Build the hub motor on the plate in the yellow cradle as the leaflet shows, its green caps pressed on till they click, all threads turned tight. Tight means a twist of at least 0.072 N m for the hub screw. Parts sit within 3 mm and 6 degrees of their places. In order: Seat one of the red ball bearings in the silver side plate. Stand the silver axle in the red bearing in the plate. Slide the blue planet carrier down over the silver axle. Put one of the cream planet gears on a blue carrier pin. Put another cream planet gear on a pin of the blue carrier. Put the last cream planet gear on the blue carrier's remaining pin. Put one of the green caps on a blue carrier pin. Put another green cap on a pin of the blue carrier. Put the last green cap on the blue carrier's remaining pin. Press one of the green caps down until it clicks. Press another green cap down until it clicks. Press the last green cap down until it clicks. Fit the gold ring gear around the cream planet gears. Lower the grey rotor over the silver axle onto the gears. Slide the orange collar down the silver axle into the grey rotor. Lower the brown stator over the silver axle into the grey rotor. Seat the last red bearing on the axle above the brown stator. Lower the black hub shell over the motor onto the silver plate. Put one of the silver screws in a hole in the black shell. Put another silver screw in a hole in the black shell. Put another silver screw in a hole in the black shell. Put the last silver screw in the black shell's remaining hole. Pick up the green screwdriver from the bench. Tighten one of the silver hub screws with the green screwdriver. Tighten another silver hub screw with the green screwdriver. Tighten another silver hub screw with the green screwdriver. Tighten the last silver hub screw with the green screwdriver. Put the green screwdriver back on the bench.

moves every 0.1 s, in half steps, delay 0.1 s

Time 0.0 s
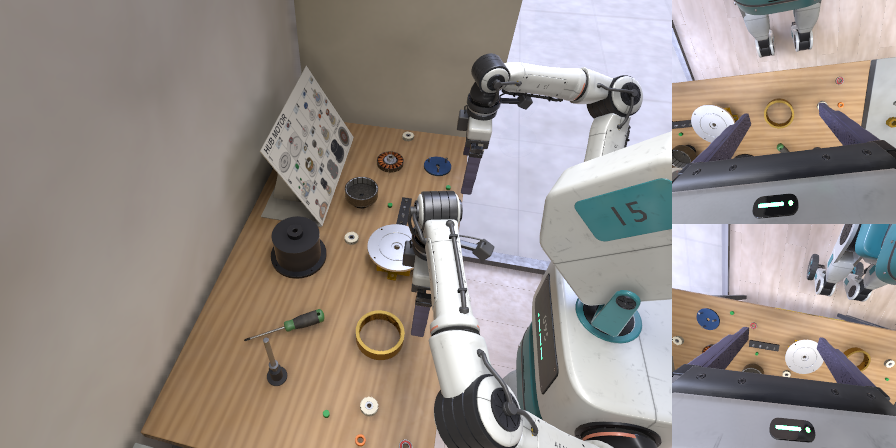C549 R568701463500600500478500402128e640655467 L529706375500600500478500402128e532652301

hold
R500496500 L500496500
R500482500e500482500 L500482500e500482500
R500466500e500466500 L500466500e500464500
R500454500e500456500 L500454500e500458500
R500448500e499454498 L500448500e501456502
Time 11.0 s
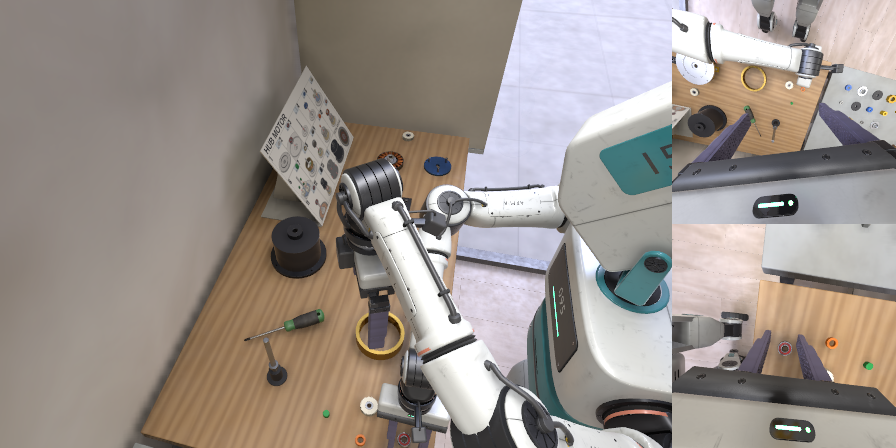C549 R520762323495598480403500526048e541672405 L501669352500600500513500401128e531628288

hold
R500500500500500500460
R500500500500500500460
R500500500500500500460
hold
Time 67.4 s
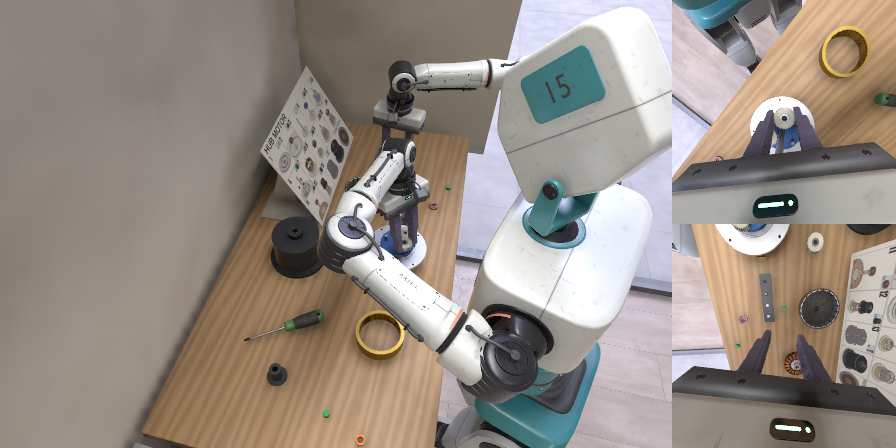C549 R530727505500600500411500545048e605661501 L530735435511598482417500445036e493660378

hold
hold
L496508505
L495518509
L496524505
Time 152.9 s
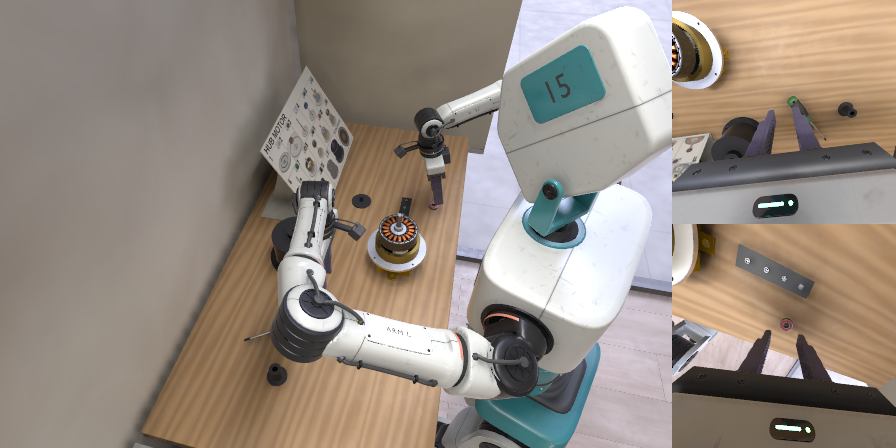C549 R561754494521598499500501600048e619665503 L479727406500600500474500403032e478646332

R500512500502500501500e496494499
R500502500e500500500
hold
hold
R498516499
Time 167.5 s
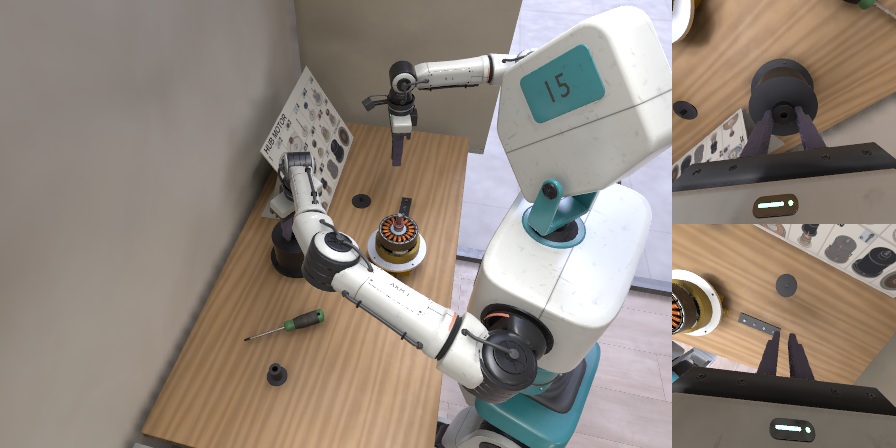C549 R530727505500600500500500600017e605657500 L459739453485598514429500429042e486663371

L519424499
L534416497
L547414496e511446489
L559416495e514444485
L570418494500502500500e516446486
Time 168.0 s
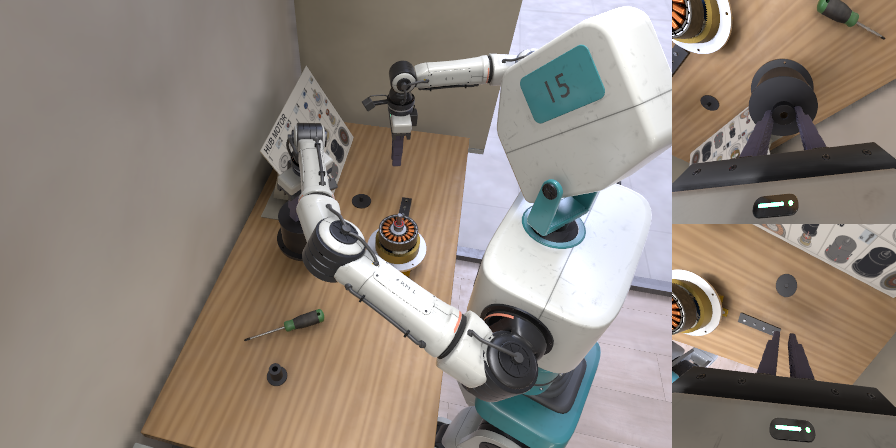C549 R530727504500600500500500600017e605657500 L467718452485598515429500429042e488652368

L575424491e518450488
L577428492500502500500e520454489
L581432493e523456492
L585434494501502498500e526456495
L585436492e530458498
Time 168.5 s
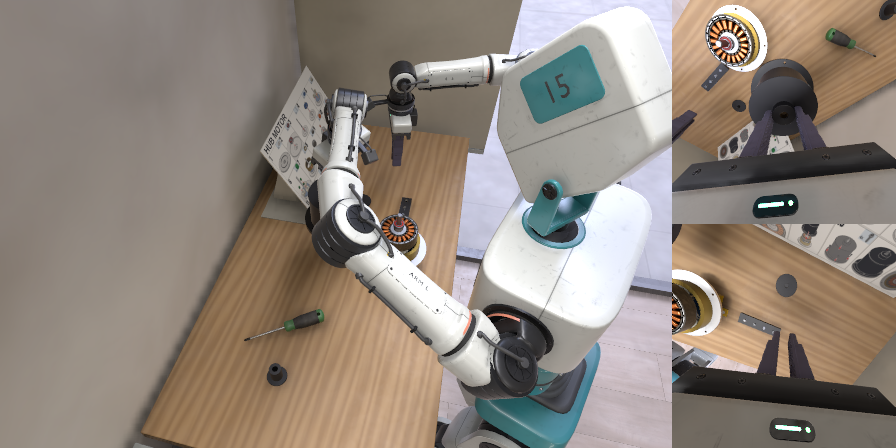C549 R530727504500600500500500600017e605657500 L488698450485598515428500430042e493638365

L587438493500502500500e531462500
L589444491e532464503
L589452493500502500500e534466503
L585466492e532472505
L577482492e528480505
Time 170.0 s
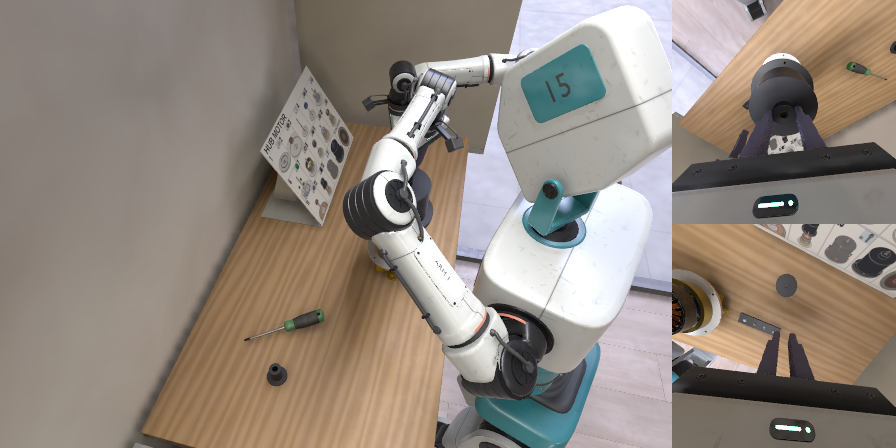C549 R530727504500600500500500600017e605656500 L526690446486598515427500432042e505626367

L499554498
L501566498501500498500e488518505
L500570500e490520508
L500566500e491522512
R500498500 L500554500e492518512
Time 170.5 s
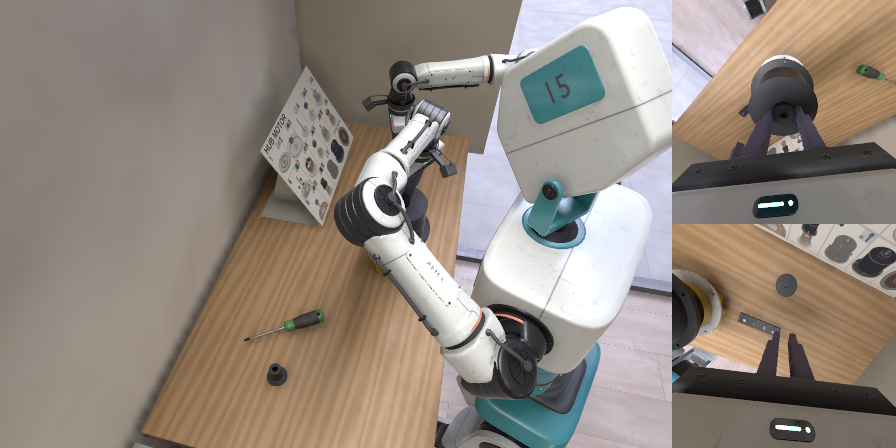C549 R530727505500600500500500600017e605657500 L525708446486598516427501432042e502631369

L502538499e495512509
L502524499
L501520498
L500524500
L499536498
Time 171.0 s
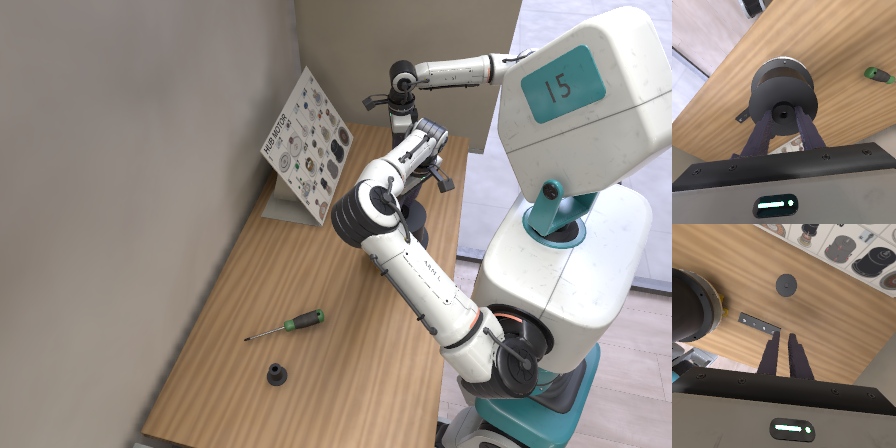C549 R530727504500600500500500600017e605657500 L526717447486598516427500432042e501634371

L497546495
L499546498
L500512500
hold
hold
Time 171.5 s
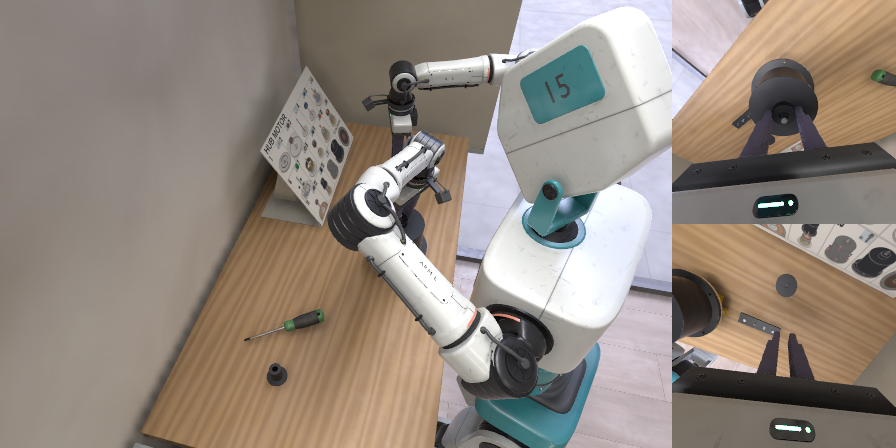C549 R530727504500600500500500600017e605657500 L525724446486598516427501432042e499638373

hold
L500498500499502502500
hold
L500498500500502500500
hold
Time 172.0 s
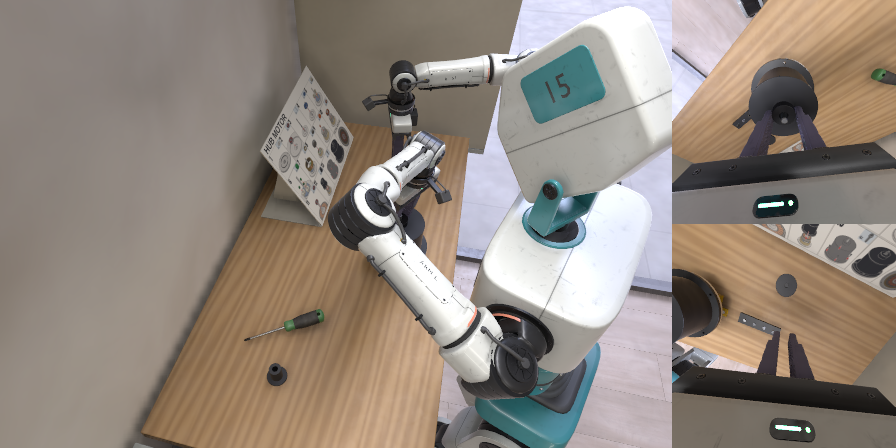C549 R530727505500600500500500600017e605657500 L525724446486598516426501433042e499638373

hold
L500500500500500500510
hold
hold
hold
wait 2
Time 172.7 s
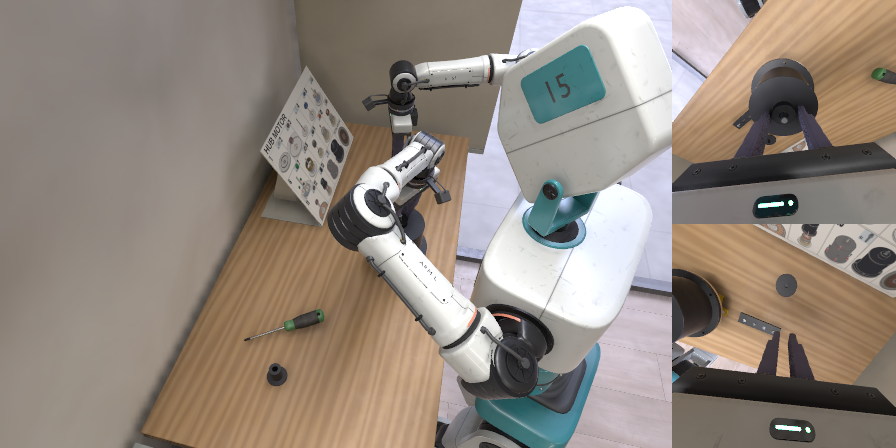C549 R530727505500600500500500600017e605657500 L525724446486598516426501433052e499638373

R502504492500496500508 L500492500
R503510480500492500500 L500476500
R503514474500484500500 L498464493e505480489
R502516469500474500500 L496464484498500499500
R502516469500468500500 L490470468
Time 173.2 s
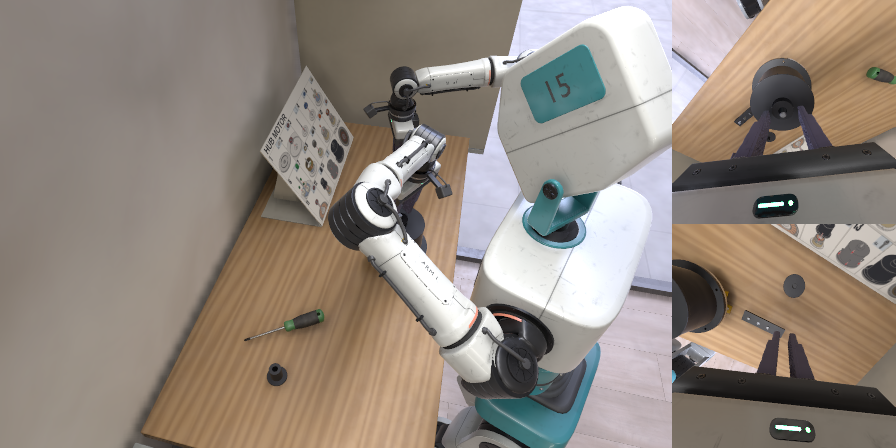C549 R531729500500600500490500600024e606657500 L525719445486598516426500433052e500635371

R502516469500466500500 L483480448497500497500
R502516469500464500500 L478490430495500495500
R504518470500464500500 L473498418493500494500e465496430
R504520470500466500500e500500500 L470504411491500494500e467498425
R504518470500466500500 L470510407491500494500
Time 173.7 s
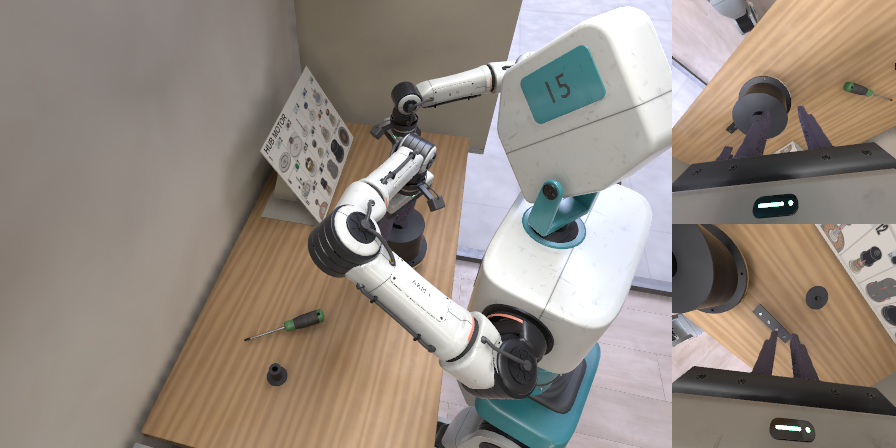C549 R532734492500600500458500591025e606659501 L519715428490599512426501433052e492633357

R502518469500466500500 L468512404489500493500
R502520471498466499500 L470514405489500493500
R503520474498466499500 L471518409491500494500e477516419
R504520472500466500500 L470522411491500494500e483518419
R504522472500466500500 L475524418491500494500
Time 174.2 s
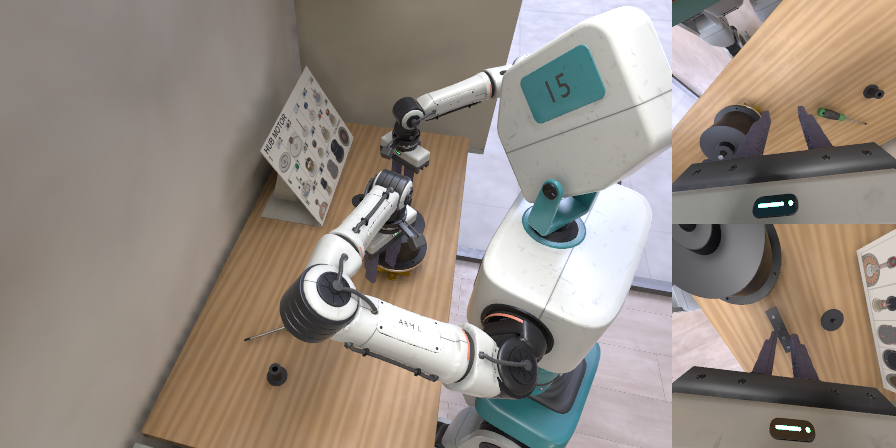C549 R532740484500600500431500572025e605660501 L511719402497600505425501433052e483636334

R503524474500464500500 L479526432493500496500
R502524478500464500500 L484528452
R502524478500466500500 L490528470496500499500
R502526478500466500500 L494520484
R501530480500466500500 L498510493
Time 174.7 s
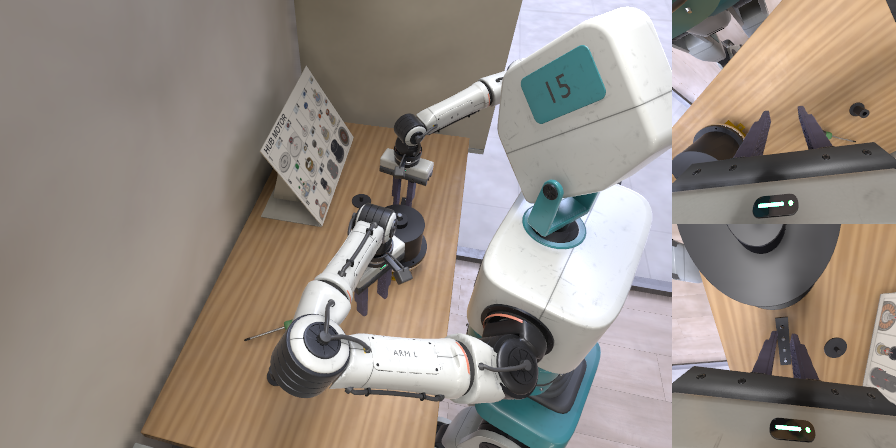C549 R533746477500600500410500544025e603663501 L506727388500600500425500433052e480643319

R502530484500472500500
R502530492500480500500
R501524496498488499500
hold
hold
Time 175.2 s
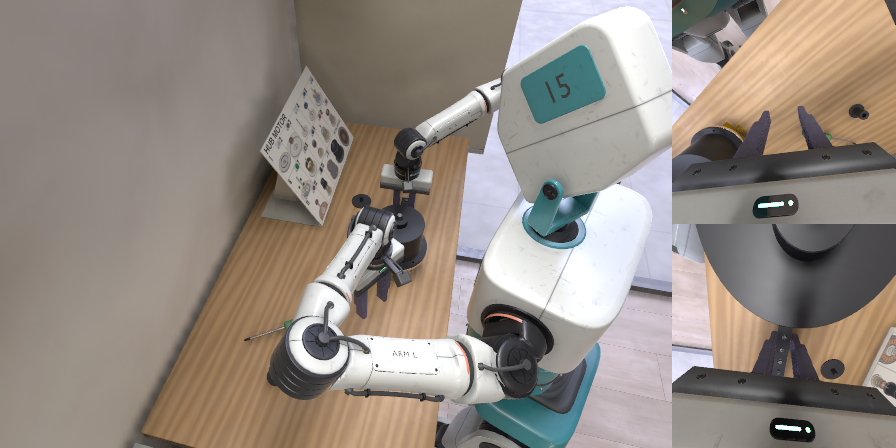C549 R533754474500600500403500525025e601667501 L506727387500600500425500433052e480644318

hold
R498516499
R498532499e488504497
R498534499e488504497
R498524499e498512501
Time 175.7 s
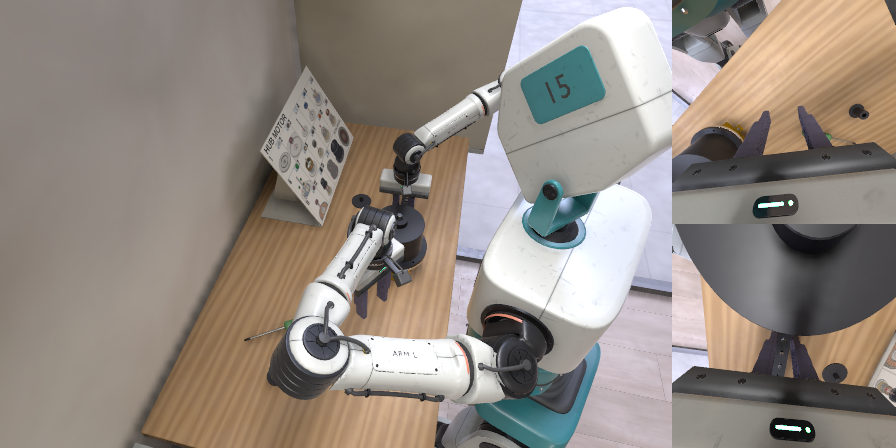C549 R533758474500600500403500525025e599668501 L506727387500600500425500433052e480644318

R502514501e501512502
hold
hold
R500500500502500501476
hold
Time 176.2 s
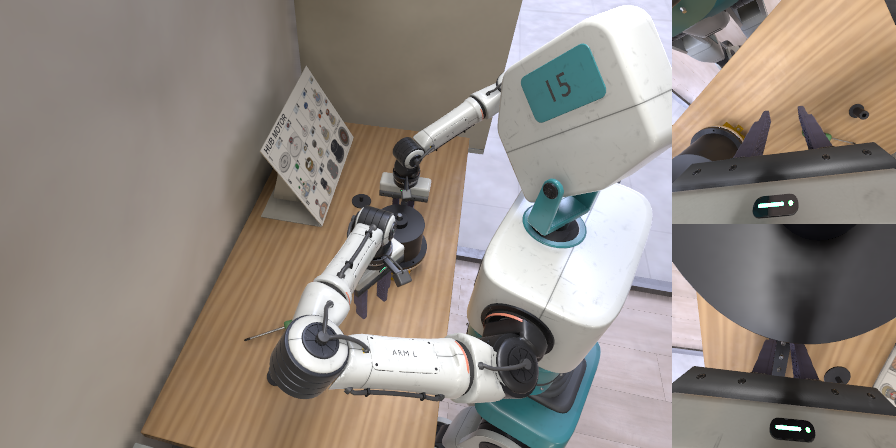C549 R533761474500600500403500526025e599669501 L506727387500600500425500433052e480643318

R500500500500500500500
hold
hold
hold
R500496500
R500482500
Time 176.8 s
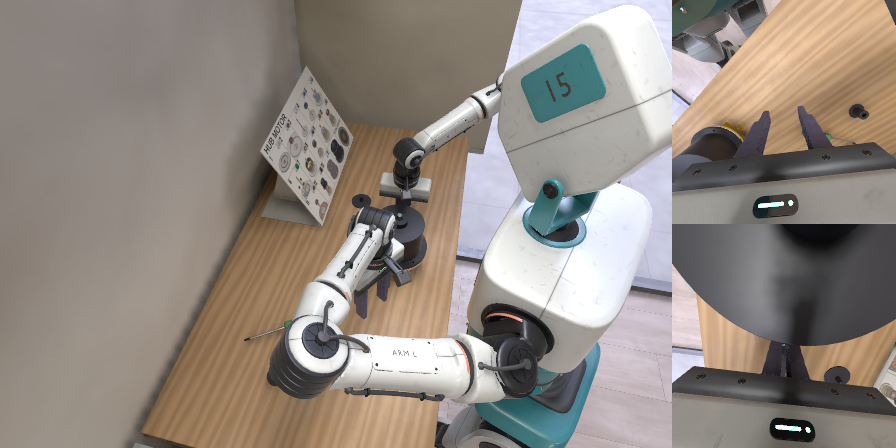C549 R533761474500600500403500526008e599669501 L506727387500600500425500433052e480643318

R498466499
R499446498500502500500
R499430498500506500500
R498416493500512500500e506458493
R494406490500518500500
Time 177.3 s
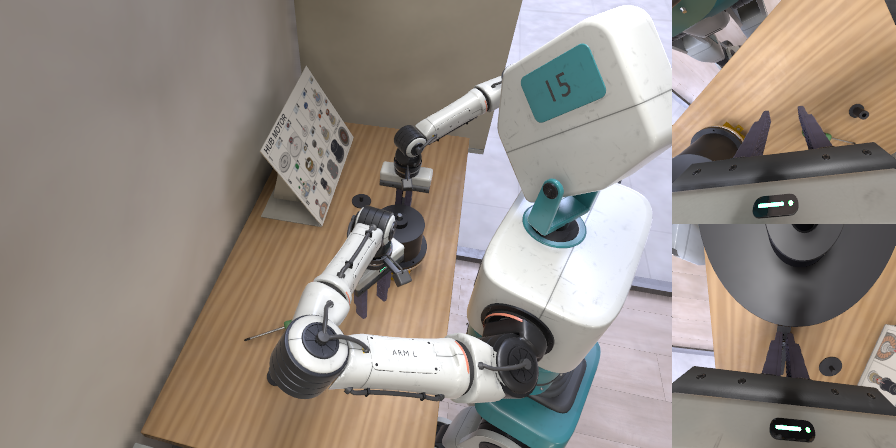C549 R533749473499600500404499528008e601665501 L506727387500600500425500433052e480643318

R490404483499522498500
R485410477499526498500
R483424472500532500500
R480436468500536500500
R474448458500536500500
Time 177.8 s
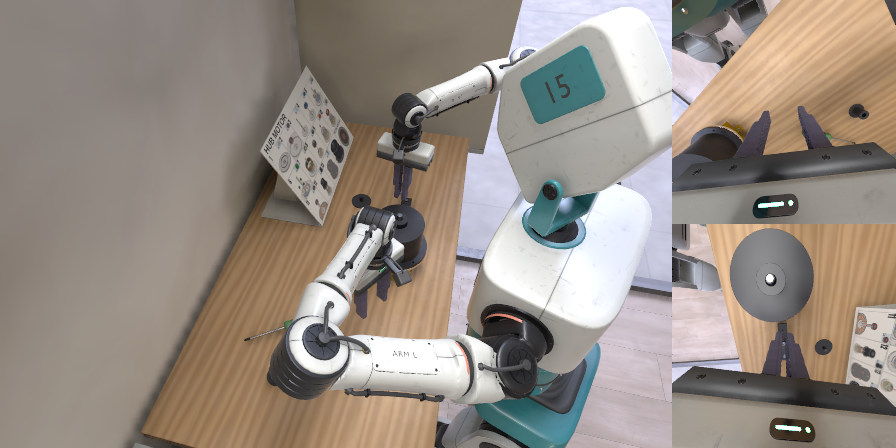C549 R529724468500600500413500549008e599653497 L506727387500600500425500433052e480644318

R467460447500536500500e457464469
R461478438500536500500e449468465
R458492433500534500500e444478462
R452502425499530502500e437486456
R449508420499526502500e434492453
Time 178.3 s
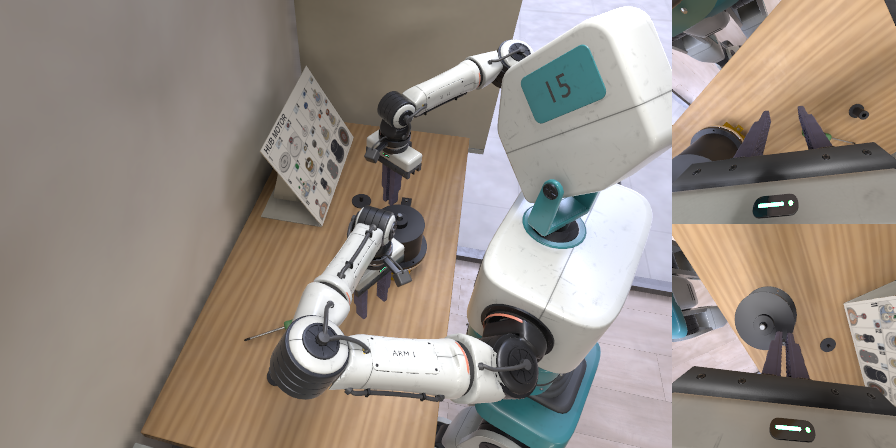C549 R520715453501600501435500576008e586645488 L506727387500600500425500433052e480644318

R454516425499520502500e440498455
R463522438498514501500e450504462
R476526460498508499500
R487526480499504502500
R495518495
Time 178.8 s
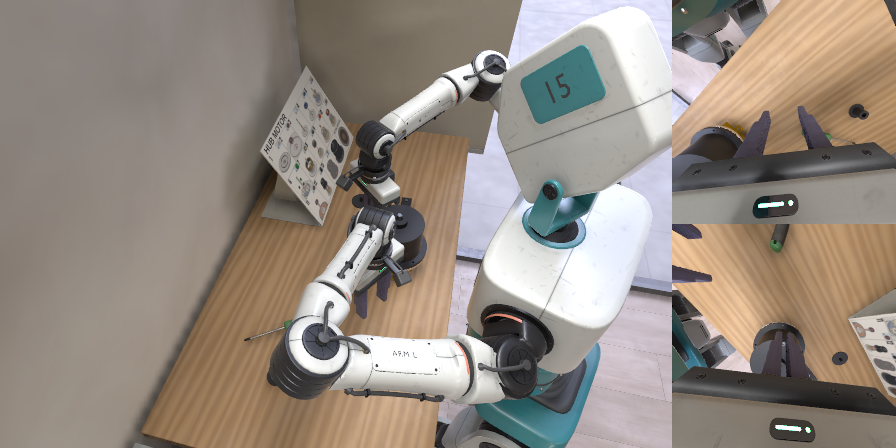C549 R509720435501600500449500586008e570644477 L506727387500600500425500433052e480644318

hold
hold
R500500500
R500504500
R500518500
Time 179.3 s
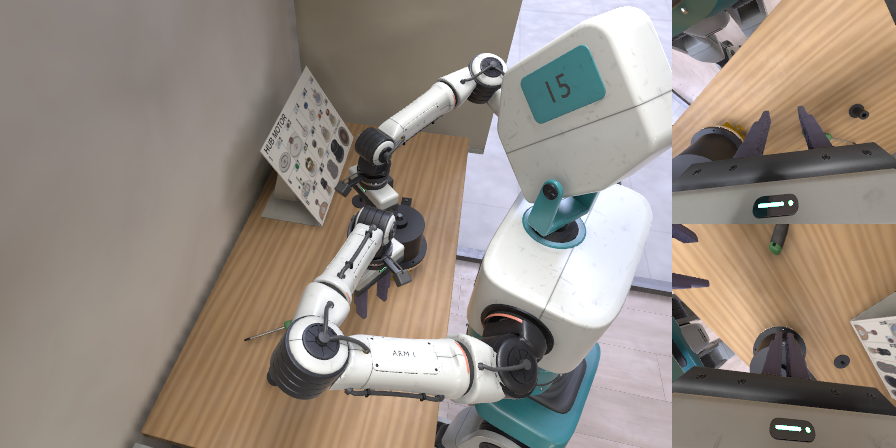C549 R508722435500600500450500586008e570645477 L506727387500600500425500433052e480644318

R502536501
R504554501
R503564503
R505562504
R505552504
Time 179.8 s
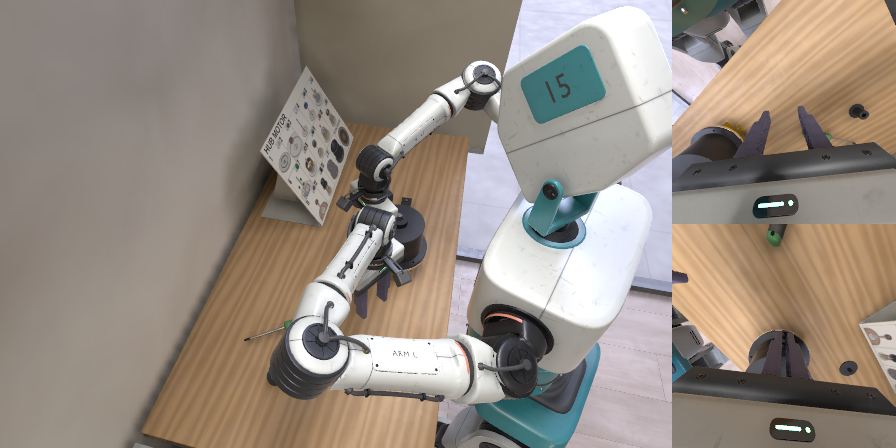C549 R509735435500600500450500586008e568650478 L506727387500600500425500433052e480644318

R503538503
R500526500
R500518500
R500514500
hold
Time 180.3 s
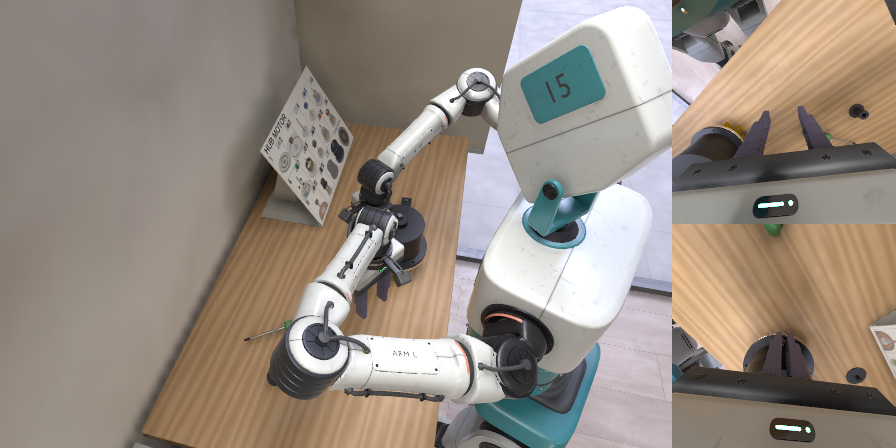C549 R509744435500600500450500586008e567655479 L506727387500600500425500433052e480644318

hold
hold
R500506500
R500512500
R500510500
hold
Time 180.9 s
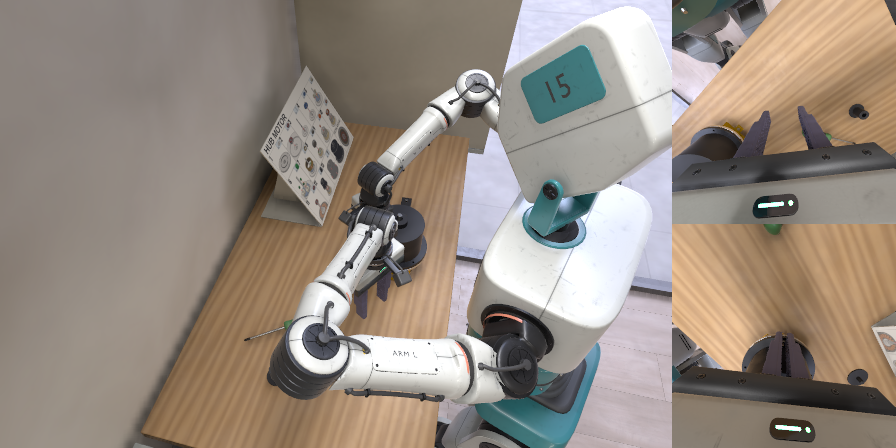C549 R509746435500600500450500586008e567656479 L506727387500600500425500433052e480644318

hold
R500500500500500500510
hold
hold
hold
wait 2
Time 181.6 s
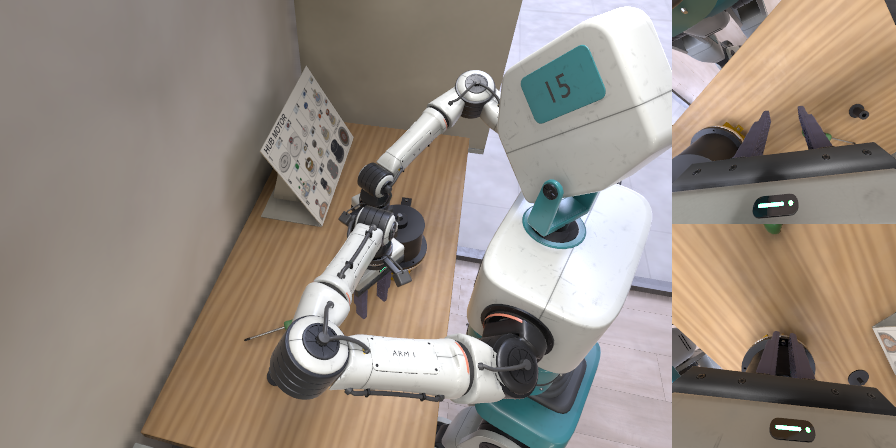C549 R509746435500600500450500586018e567657479 L506727387500600500425500433052e480644318

R497494497
R488482492
R482472499
R484468514500498500500
R482472536500494500500e506488502
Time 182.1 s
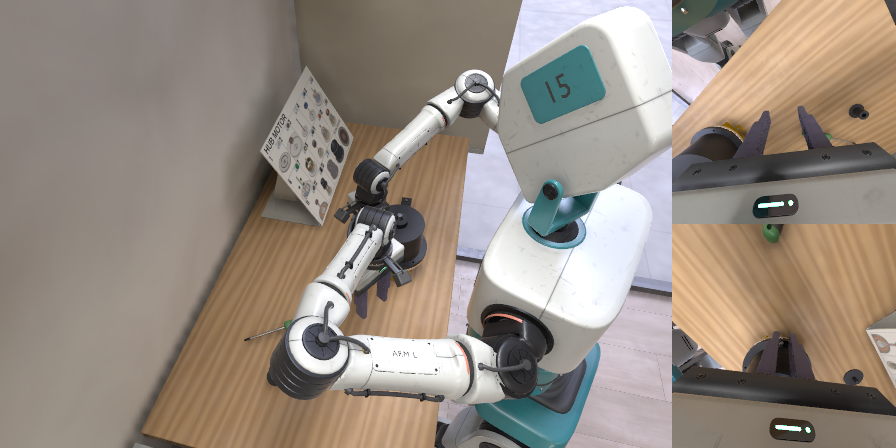C549 R507742435500600500449500586018e566655478 L506727387500600500425500433052e480644318

R473482559500490500500
R466494578500486500500
R461504589500482500500
R463508591500476500506
R470510585502472501500
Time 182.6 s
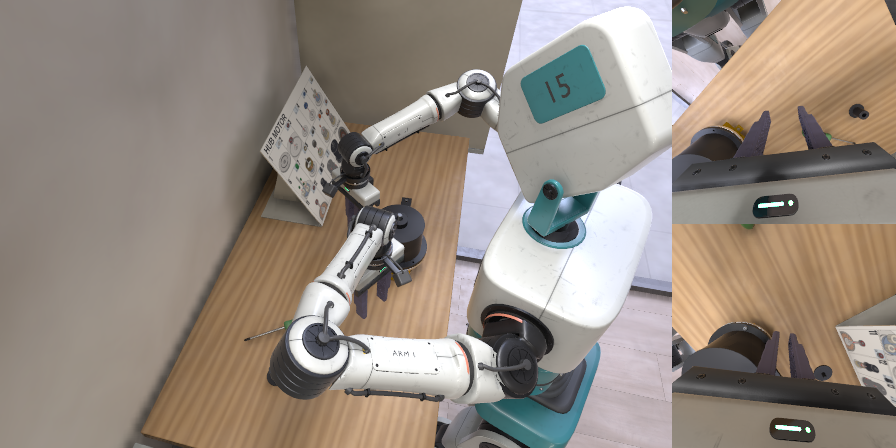C549 R498739455500600499438500579018e568657481 L506727387500600500425500433052e480644318

R487510577502470501500
R506510570502468501500
R525510561502466501500
R545512550500466500500
R565512536500468500500
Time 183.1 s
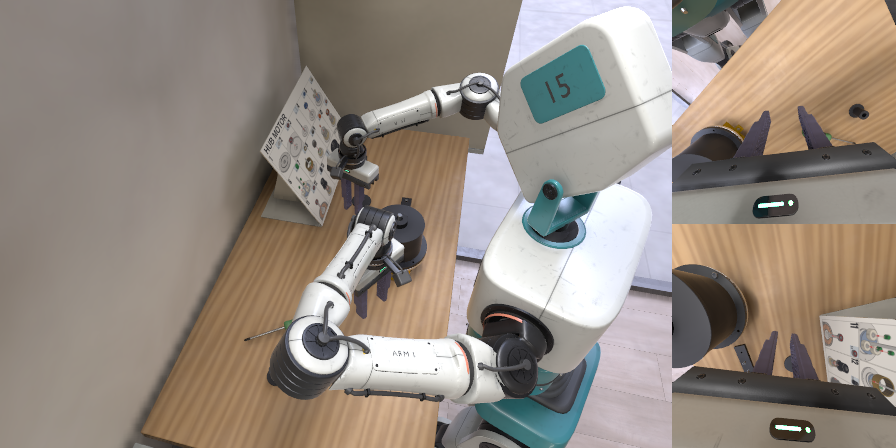C549 R500742474500600500418500557024e572662486 L506727387500600500425500433052e480644318

R582510525500470500500
R595512518500472500500e583490544
R600516513500476500500
R591522508501482498500
R576530508501486498500
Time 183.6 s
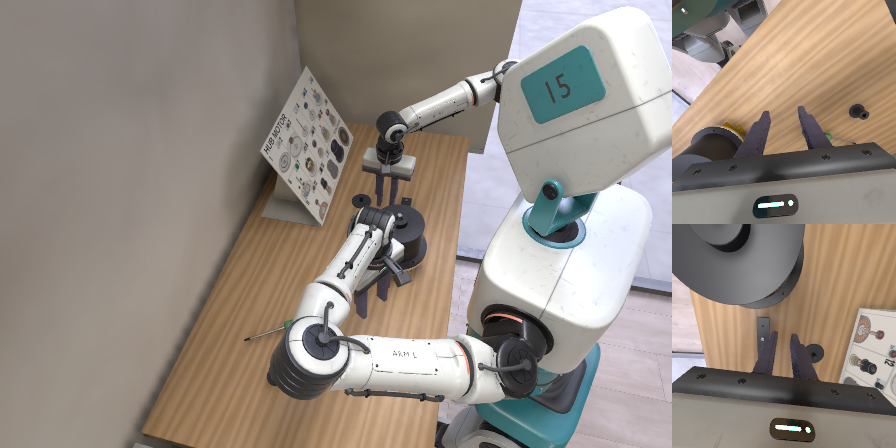C549 R524746480499600500406499533024e593661498 L506727387500600500425500433052e480644318

R554532507499490498500
R532534503499494498500
R516526500501496498500
R506512500
R500502500
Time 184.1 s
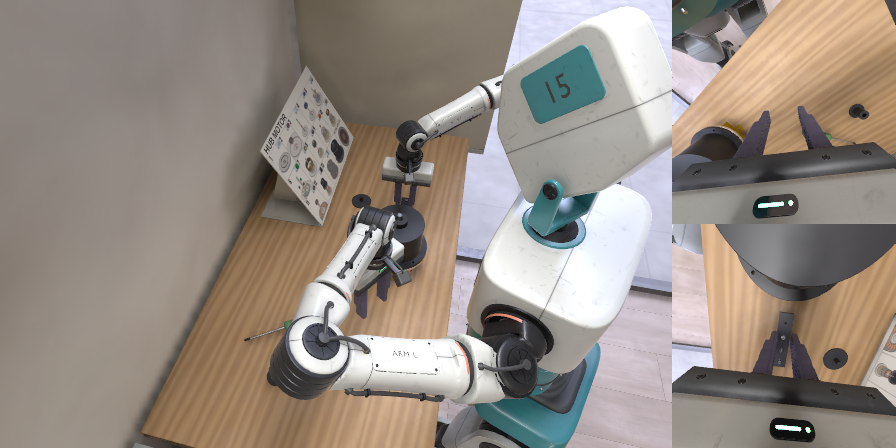C549 R535753481500600500403500526024e604665501 L506727387500600500425500433052e480644318

hold
hold
R500516500
R499532502
R499534502
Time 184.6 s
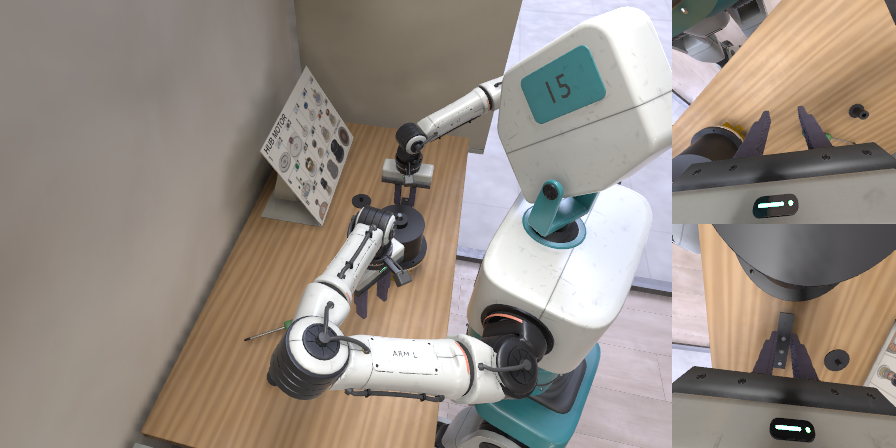C549 R535756481500600500403500526024e604666501 L506727387500600500425500433052e480644318

R500526500
R500514500
hold
hold
R500500500500500500476
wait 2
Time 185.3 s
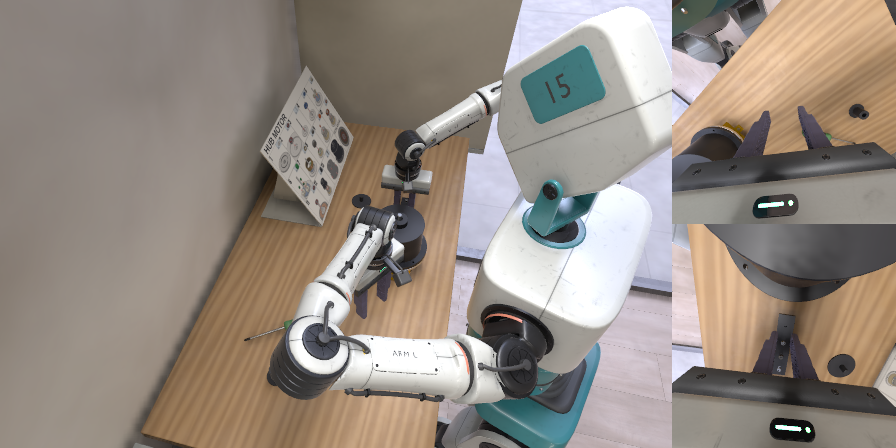C549 R535761481500600500403500526024e602668502 L506727387500600500425500433052e480644318

hold
hold
hold
R500496500
R500484500
R501468498
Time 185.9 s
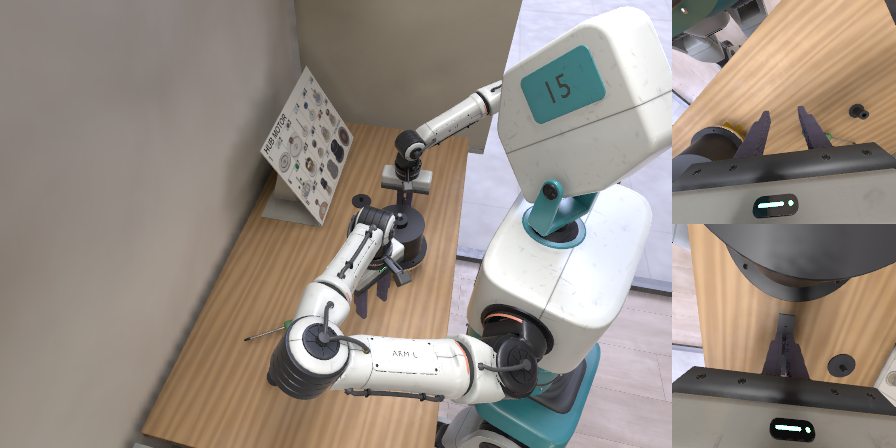C549 R535760481500600500403500526008e602668502 L506727387500600500425500433052e480644318

R501450498500498500500
R501434498500496500500e511466497
R500418494500492500500
R501408488500488500500
R501408480499484498500
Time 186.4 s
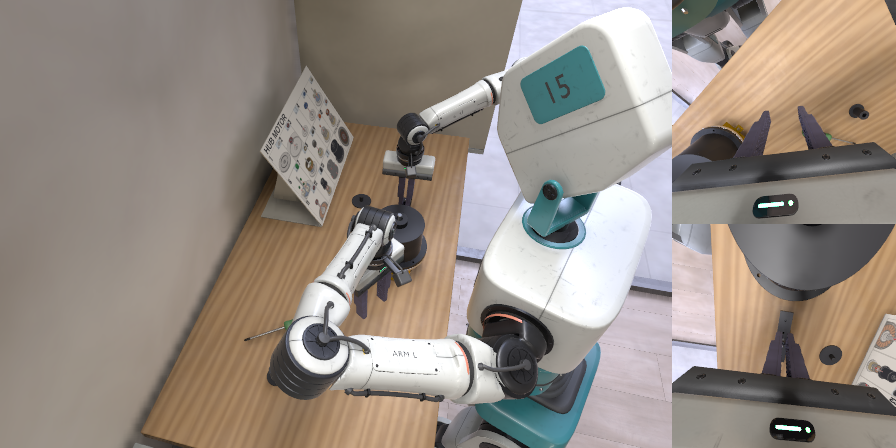C549 R535747481500600500403500524008e605661501 L506727387500600500425500433052e480644318

R501414473499480498500
R501424465500476500500
R503436459500472500500e493466488
R503448451500468500500
R503458443500466500500
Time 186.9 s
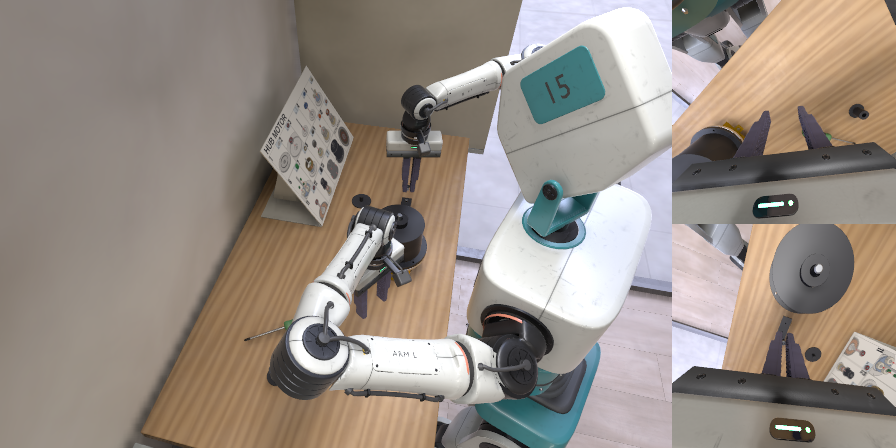C549 R535722472500600500400500502008e606652499 L506727387500600500425500433052e480644318

R503470437499466498500
R503482430499468498500
R503494420500468500500
R503502412499470502500
R505508406498474499500e453482475
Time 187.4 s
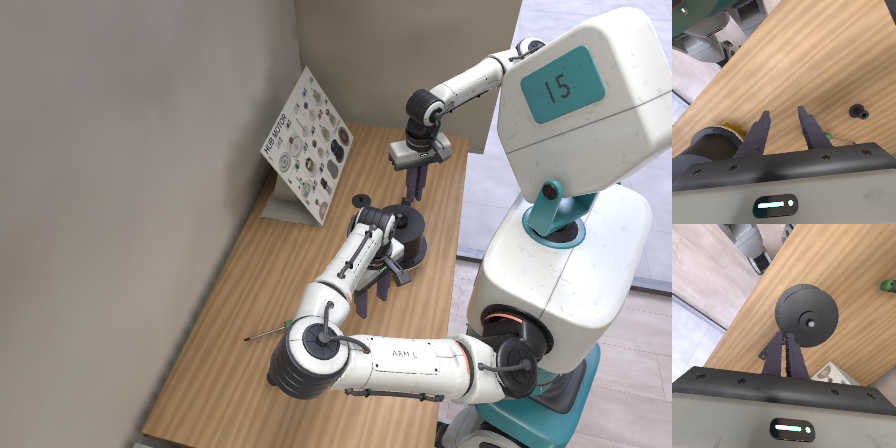C549 R536715454500600501405500470008e598647495 L506727387500600500425500433052e480644318

R505512406498478499500
R504516418498484499500
R504520433498488499500
R503524457498490499500
R500524477499494502500
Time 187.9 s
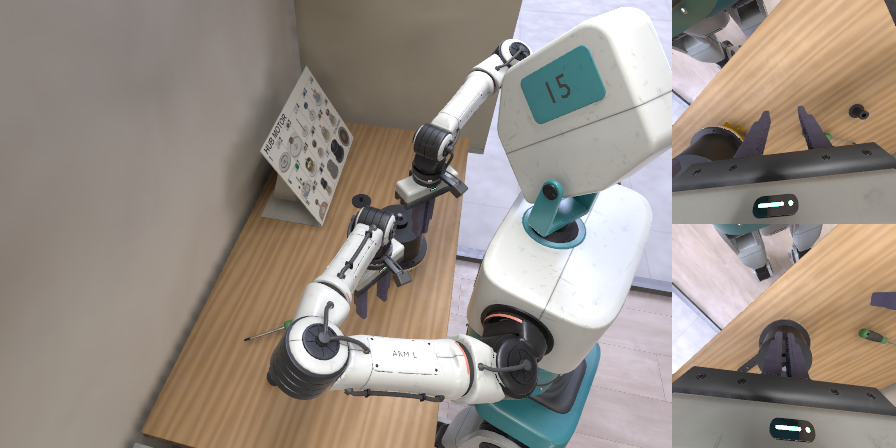C549 R537719430501600501412501452008e585644487 L506727387500600500425500433052e480644318

R500516492
hold
hold
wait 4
R499500502
hold
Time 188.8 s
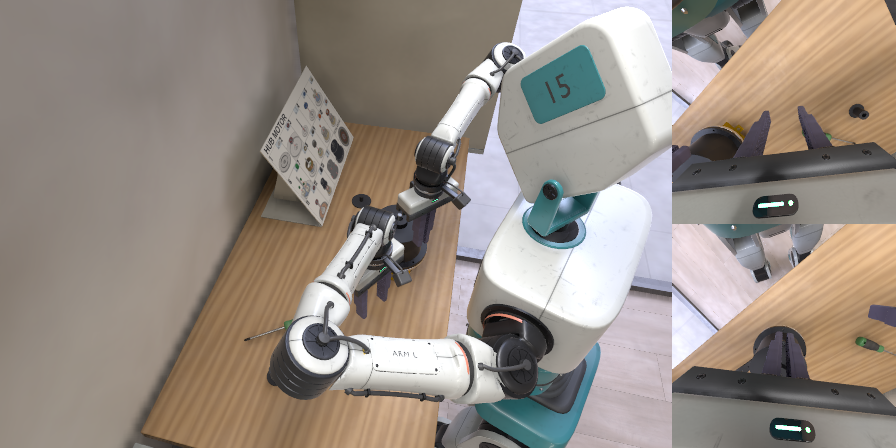C549 R537722427500600500413500450008e582645486 L506727387500600500425500433052e480644318

hold
hold
R500518500
R500538500
R500554500
R498564501e485524502
